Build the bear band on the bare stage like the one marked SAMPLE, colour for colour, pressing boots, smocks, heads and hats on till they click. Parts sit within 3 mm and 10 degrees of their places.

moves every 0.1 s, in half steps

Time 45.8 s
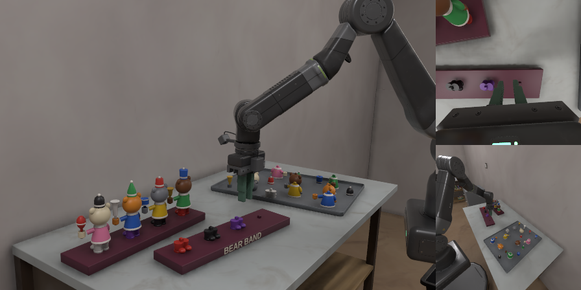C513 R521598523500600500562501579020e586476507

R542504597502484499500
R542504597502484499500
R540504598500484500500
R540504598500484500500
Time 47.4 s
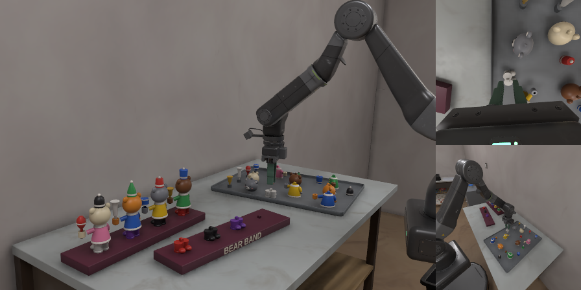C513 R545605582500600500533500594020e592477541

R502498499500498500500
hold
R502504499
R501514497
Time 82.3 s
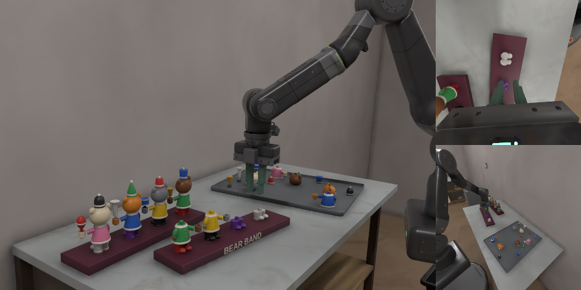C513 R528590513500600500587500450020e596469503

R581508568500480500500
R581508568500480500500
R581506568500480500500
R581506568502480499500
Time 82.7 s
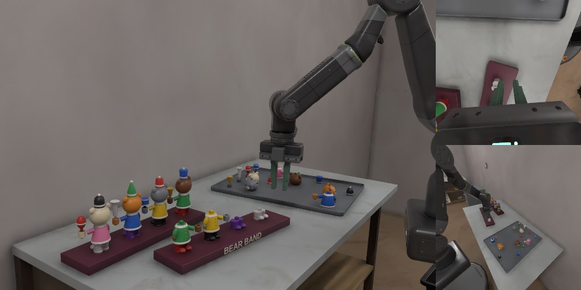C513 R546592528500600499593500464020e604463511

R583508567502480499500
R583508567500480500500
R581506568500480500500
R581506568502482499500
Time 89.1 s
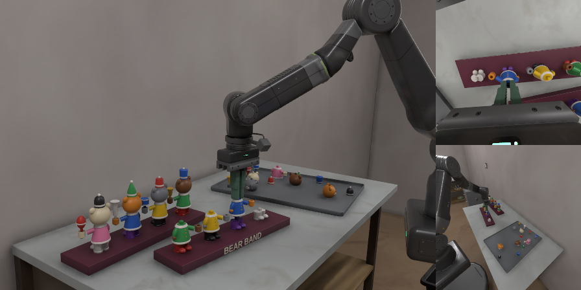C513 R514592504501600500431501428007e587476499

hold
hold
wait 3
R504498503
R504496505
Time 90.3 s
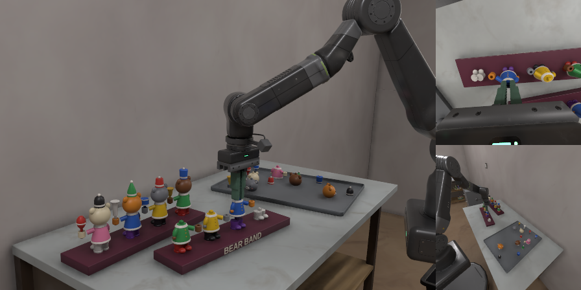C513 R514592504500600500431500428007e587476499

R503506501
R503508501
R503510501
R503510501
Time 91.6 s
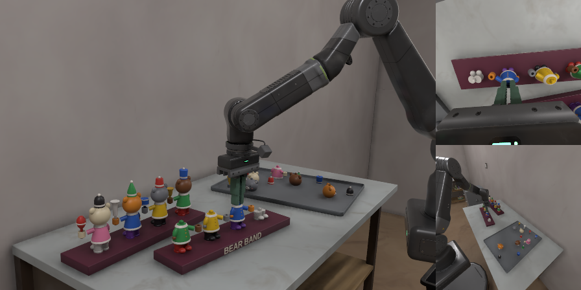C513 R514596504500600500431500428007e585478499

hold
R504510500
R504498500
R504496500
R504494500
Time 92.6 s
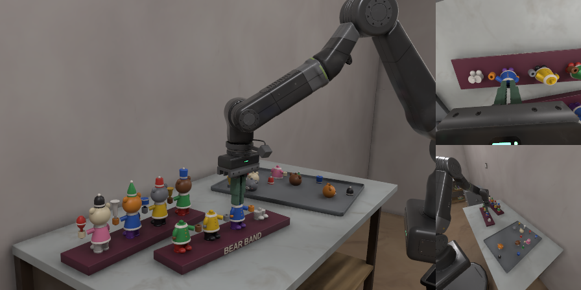C513 R514595504500600500432500427010e585477499

hold
hold
hold
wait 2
R504478505500504500500
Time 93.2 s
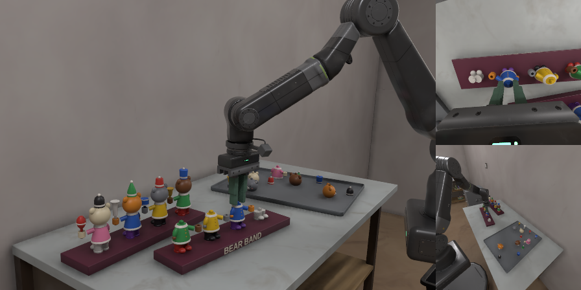C513 R514595504500600500432500427020e585477499

R508460516500506500500
R517462549500512500500
R529478584500520500500
R532492600500524500500
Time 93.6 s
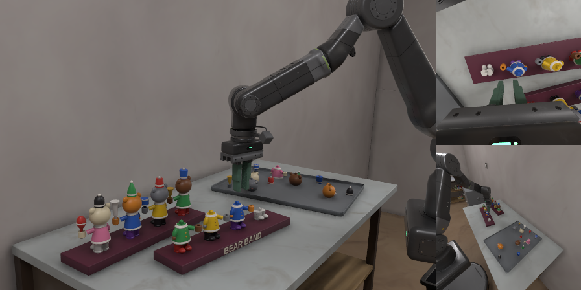C513 R517588515500600500425500434020e590473504

R533502602500524500500
R535506601500526500500
R535506601500528500500
R533506602502530499500
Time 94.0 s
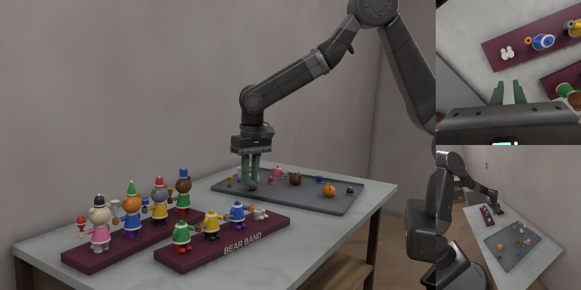C513 R525589537500600499413499451020e592471515

R532506600502530499500
R532506600500530500500
R533506602500532500500
R533506602502532499500
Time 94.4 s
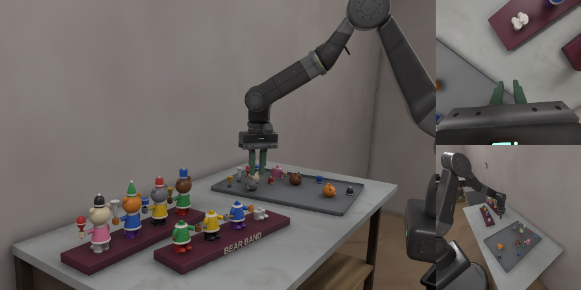C513 R531591560500600499404500473020e593472527

R534506599502532499500
R534504599500532500500
R532504600501532502500
R532506600502530499500
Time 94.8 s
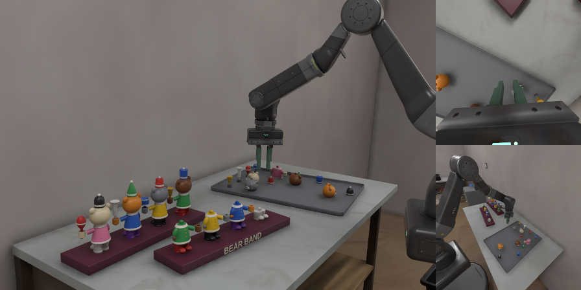C513 R539592582500600499400500498020e595474539

R532506600502530499500
R534506599502532499500
R534506599500530500500
R531506598500528500500
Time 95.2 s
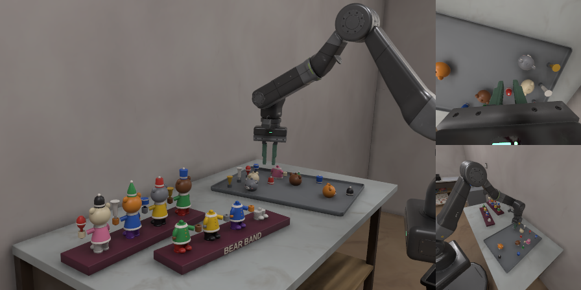C513 R546594605500600499402500521020e596479551

R531506598503528501500
R534504599503528501500
R533506597500526500500
R530510590500522500500
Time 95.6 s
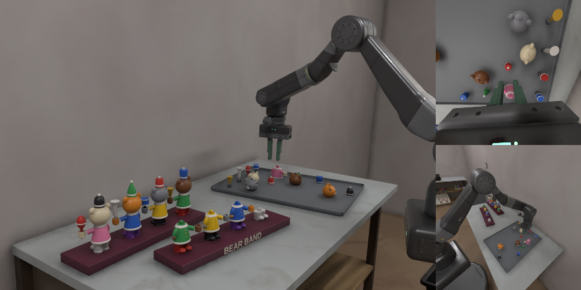C513 R553596627500600499409500541020e598486564

R525512581502518499500
R518516556502514499500
R509518529500508500500
R504512509
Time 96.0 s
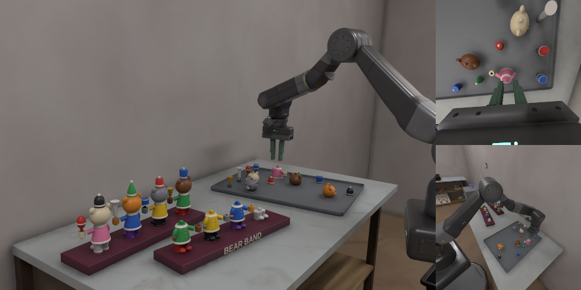C513 R557600641500600499414501551020e598493573

R503502501503502501500
hold
hold
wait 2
R500498496
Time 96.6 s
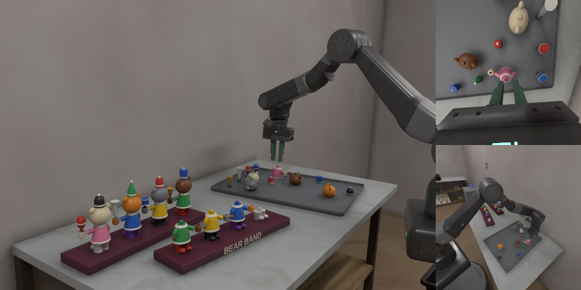C513 R557600641500600500414500552020e598493573

R499498494
R499498494
hold
hold
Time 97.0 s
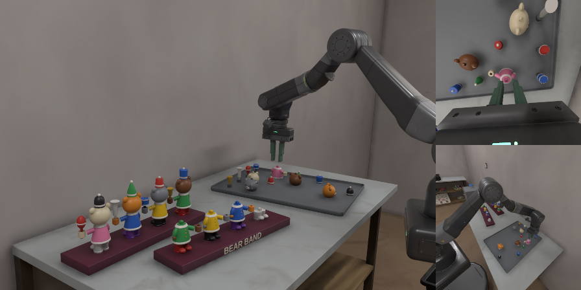C513 R557600641500600500414500552020e598493573

R503500496500498500500
R505504496500496500500
R506508495
R505512493500498500500
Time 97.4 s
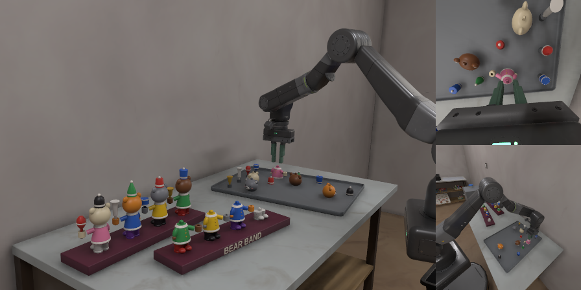C513 R558602640500600500413500550020e598493573

R504516494
R503518496
R501516497
R501510497
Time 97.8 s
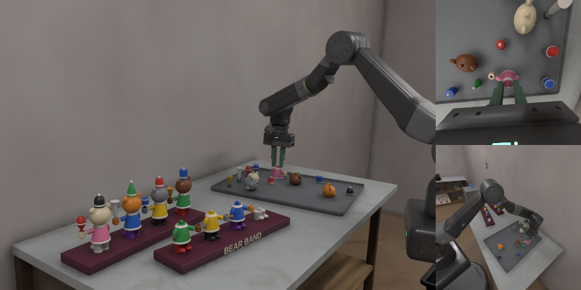C513 R558606640500600500413500550020e597494574

hold
hold
R502496499500500500480
hold
R501498497
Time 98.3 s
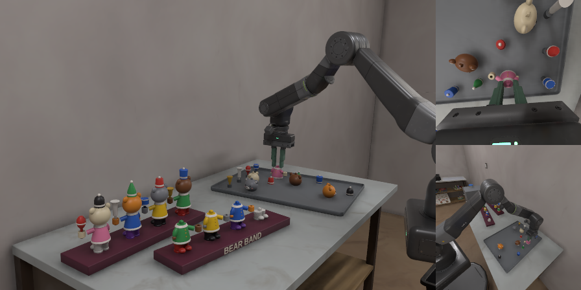C513 R558606640500600500413500550020e597495574

hold
hold
hold
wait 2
R500478496500496500500
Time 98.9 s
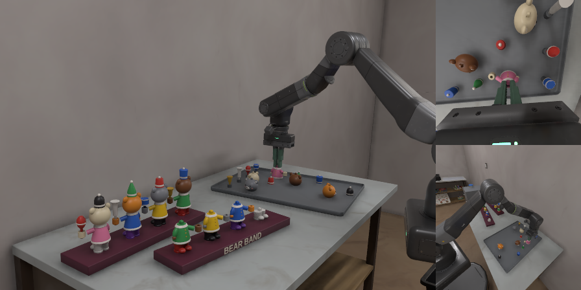C513 R558606639500600500413500549007e597495574

R500456491500492500500
R494436469500486500500
R489430445500480500500
R483440424500474500500
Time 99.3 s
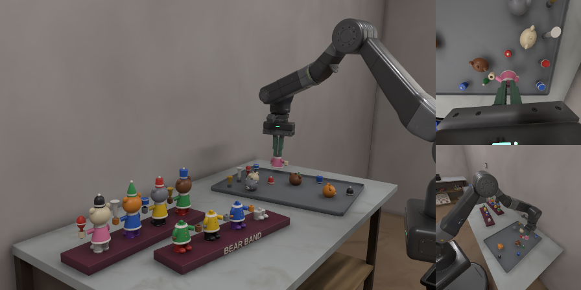C513 R556592631500600500407500538007e600486567

R479458410500472500500
R478474402500472500500
R478484399500470500500
R478490399500468500500
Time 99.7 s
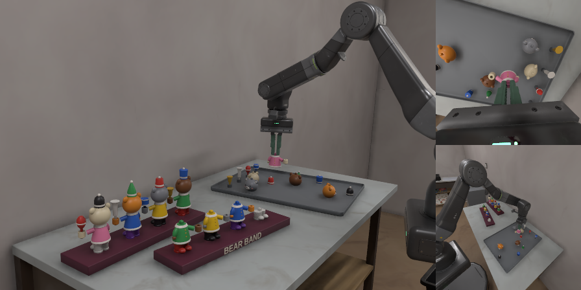C513 R551587610500600500401500516007e601476553

R478494399500468500500
R478498399498466501500
R478500399498466501500
R477500400500466500500
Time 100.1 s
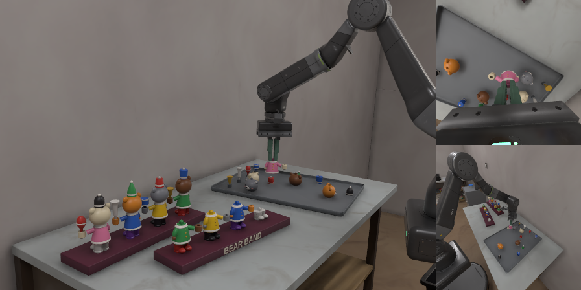C513 R546587588500600500401500490007e600471541

R478500398500466500500
R478500398500466500500
R478500399498466501500
R478500402498468501500
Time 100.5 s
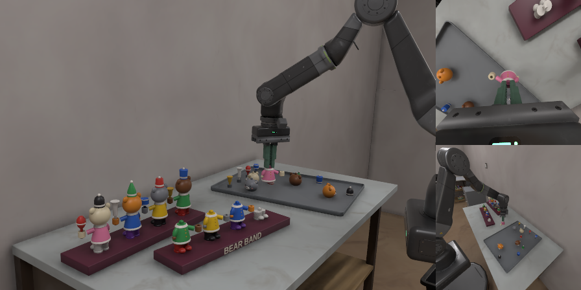C513 R540588565500600500407500464007e600468530

R479500401500468500500
R478500399500468500500
R478500399498470501500
R478500402498472501500
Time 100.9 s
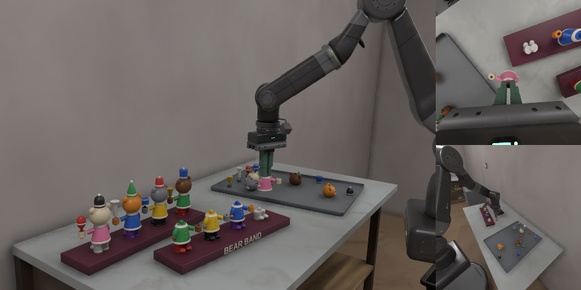C513 R535588543500600500418500443007e599467519

R478500402500474500500
R480504408500476500500
R483508419498480501500
R489514445498486501500
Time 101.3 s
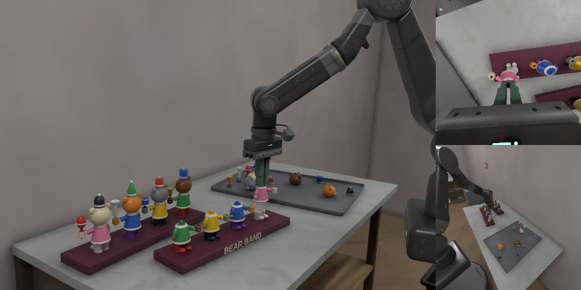C513 R531590524500600500429500430007e597467509

R495518471498490501500
R499512489
hold
hold
hold
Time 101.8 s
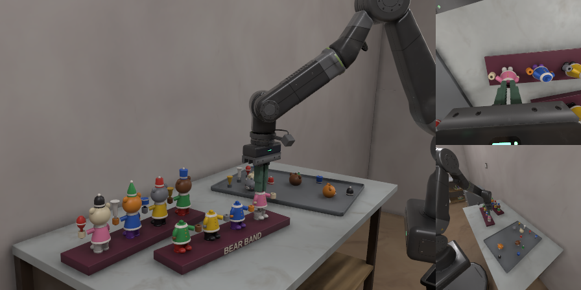C513 R530592521500600500431500427007e595469507

hold
hold
hold
R504498503
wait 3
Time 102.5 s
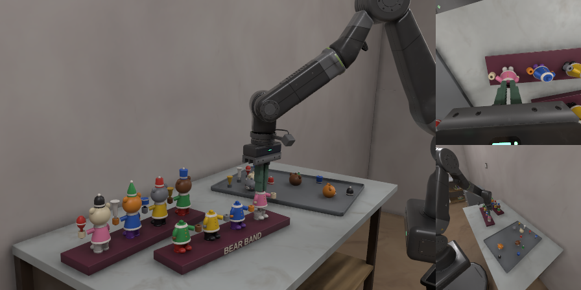C513 R530592522500600500431500427007e595469508

R503502501
R503506501
R503510501
R502512499
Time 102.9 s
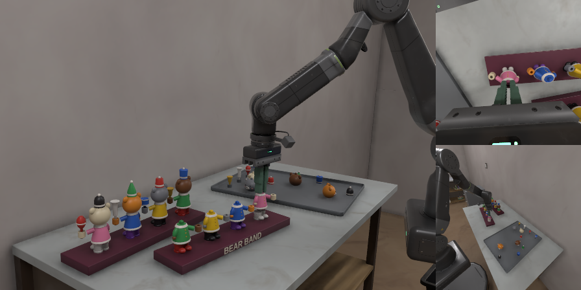C513 R530593522500600500431500427007e595469508

R502510499
R503508501
R503504501
hold
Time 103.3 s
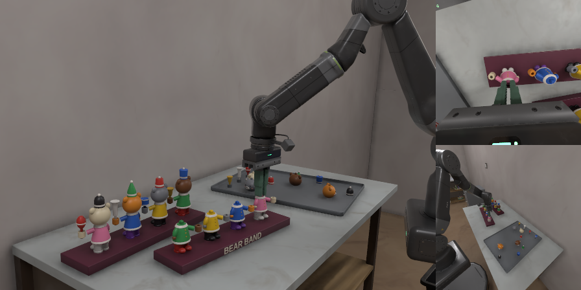C513 R530595522500600500431500427007e593470508

hold
R503508501
R503512501
R503516501
R503520501
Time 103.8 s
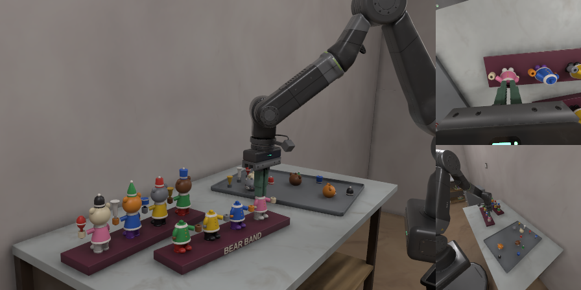C513 R530596522499600500431499427007e593470508

R503522501
hold
hold
R502508499
R502500499
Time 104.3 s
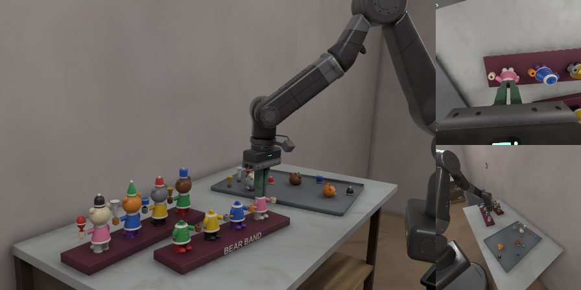C513 R530596522499600500431500427007e593470507

R503496501
R503494501
hold
hold
R503494501500500500513
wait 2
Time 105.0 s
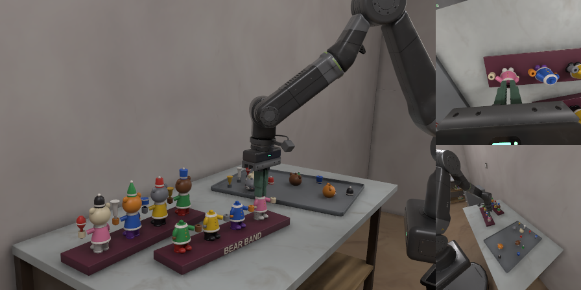C513 R530596522500600500431500427007e593470508

hold
hold
R502500499
hold
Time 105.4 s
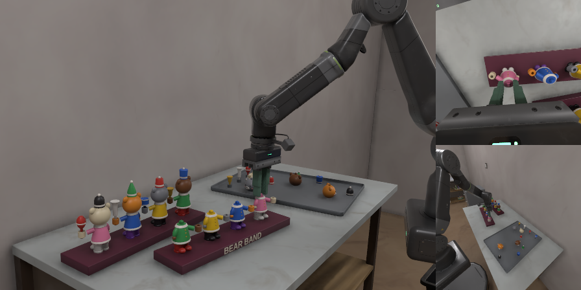C513 R530595522500600500431500427020e594470508

hold
hold
R504478503500510500500
R508456512500524500500
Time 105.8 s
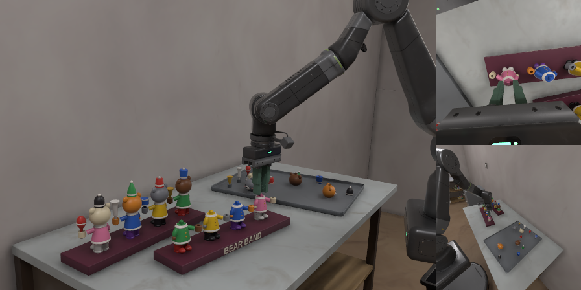C513 R530592522500600500427500431020e595469508

R520454541500552500500
R533464573500578500500
R541482591500588500500
R543500595500590500500
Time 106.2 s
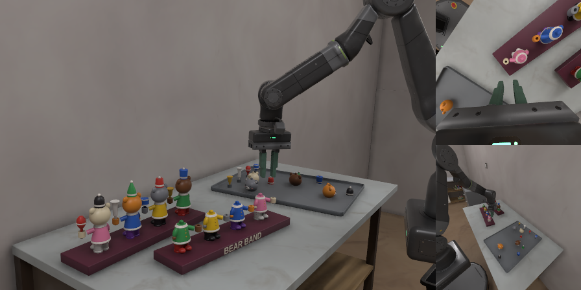C513 R538586538500600500401500483020e601465514

R541508596500590500500
R543510595500590500500
R543512595502588499500
R543512595502588499500
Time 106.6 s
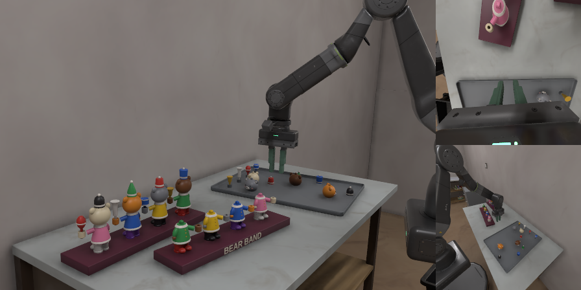C513 R547589560500600500413500550020e603465524

R542512593500590500500
R542512593500590500500
R543512595502590499500
R543512595502590499500
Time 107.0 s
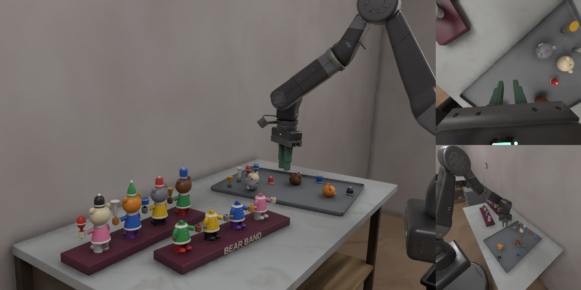C513 R556592581500600500466500594020e604467536

R542512593500590500500
R542512593500590500500
R540512594502590499500
R542512593502588499500
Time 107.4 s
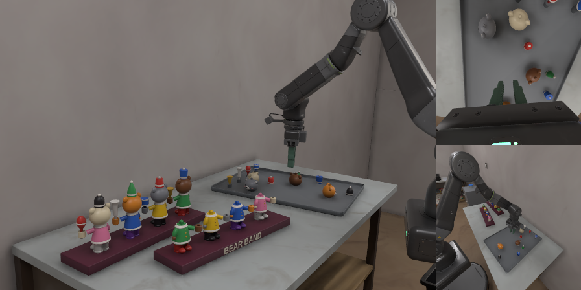C513 R565595602500600500534500594020e605471548

R539516586500584500500
R534518577500576500500
R523520553502556499500
R513520527502536499500
